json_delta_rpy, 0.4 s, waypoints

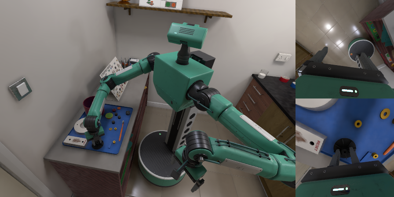R 629 -68 30, 0 0 -100, -100 0 0, 32. L 390 449 313, 0 0 -100, 0 -100 0, 110. Base. Camera 675 564 900, -44 -64 -63, -85 52 7

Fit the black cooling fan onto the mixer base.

{"right": {"position": {"x": 0.4, "y": -0.5, "z": 0.0}, "rotation": {"roll": -0.1, "pitch": 0.1, "yaw": 0.0}, "grip": 0.00}, "left": {"position": {"x": -0.1, "y": -0.2, "z": 0.1}}, "base": {"forward": 0.1, "left": 0.0, "turn_left": 0.0}}
